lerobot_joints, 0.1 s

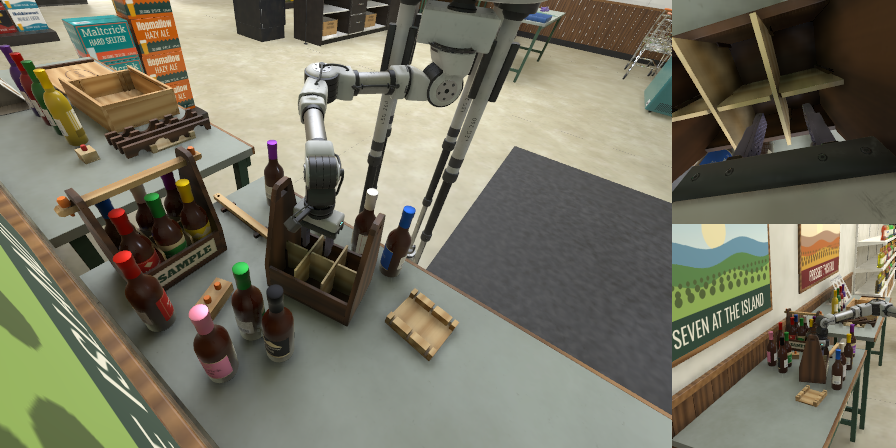R joints 69 90 -98 93 -91 82 35, 742 -213 95, 0 0 -100, -20 -98 0, 52. Torso joints 672. Base. Camera 1233 -78 667, -71 -13 -69, -26 96 9
{"j1.pos": 69.1, "j2.pos": 89.8, "j3.pos": -97.6, "j4.pos": 92.8, "j5.pos": -90.6, "j6.pos": 82.5, "j7.pos": 35.2, "grip.pos": 47, "t1.pos": 672.1, "forward.pos": 0.0, "left.pos": 0.0, "turn_left.pos": 0.0}

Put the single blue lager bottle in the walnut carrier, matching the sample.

{"j1.pos": 69.4, "j2.pos": 91.2, "j3.pos": -95.1, "j4.pos": 93.5, "j5.pos": -89.1, "j6.pos": 84.9, "j7.pos": 35.9, "grip.pos": 47, "t1.pos": 670.7, "forward.pos": 0.0, "left.pos": 0.0, "turn_left.pos": 0.0}
